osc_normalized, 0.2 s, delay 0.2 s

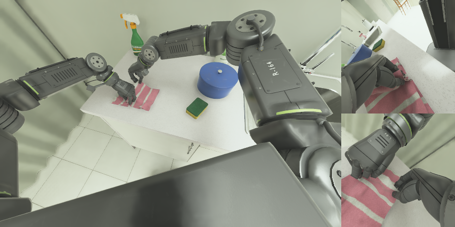R 589 23 972, 1 0 -100, 53 85 1, 0, tips 13 33 103, 20 46 105, 5 45 104, -9 36 47, -19 35 43. L 503 82 936, 1 0 -100, 53 85 0, 0, tips 11 -30 105, 21 -41 105, 3 -41 106, -8 -35 48, -18 -34 43. Camera 121 -17 1391, 50 -14 -86, -26 -97 0

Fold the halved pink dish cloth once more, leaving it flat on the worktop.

[0.002, 0.004, 0.091, 0.000, 0.000, 0.000, 1.00, 0.000, 0.000, 0.000, 0.000, 0.000, 0.000, 0.000, 0.000, 0.000, 0.000, 0.000, 0.000, 0.000, 0.000, 0.000, -0.007, -0.004, 0.136, 0.000, 0.000, 0.000, 1.00, 0.000, 0.000, 0.000, 0.000, 0.000, 0.000, 0.000, 0.000, 0.000, -0.006, -0.005, -0.004, 0.000, 0.000, 0.000]
